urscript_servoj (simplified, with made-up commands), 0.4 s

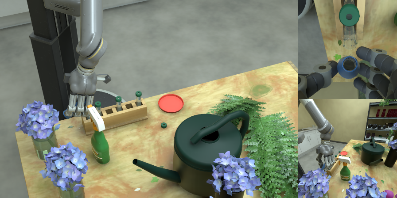R joints 38 42 -20 93 -21 54 -11, 361 -523 131, -24 -20 -95, 64 -77 0, 29, tips 0 -26 176, 30 23 178, 0 26 179, -30 23 178. Torso joints 903. Camera 1114 -1486 1378, -30 64 -71, 91 42 0
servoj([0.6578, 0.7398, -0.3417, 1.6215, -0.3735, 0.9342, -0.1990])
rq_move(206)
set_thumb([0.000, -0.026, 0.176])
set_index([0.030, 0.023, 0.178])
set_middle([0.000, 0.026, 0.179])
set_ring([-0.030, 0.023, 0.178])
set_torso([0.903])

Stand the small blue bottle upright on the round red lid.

servoj([0.8385, 0.6923, -0.2061, 1.6037, -0.2273, 0.9799, -0.4071])
rq_move(231)
set_thumb([0.000, -0.024, 0.175])
set_middle([0.000, 0.022, 0.177])
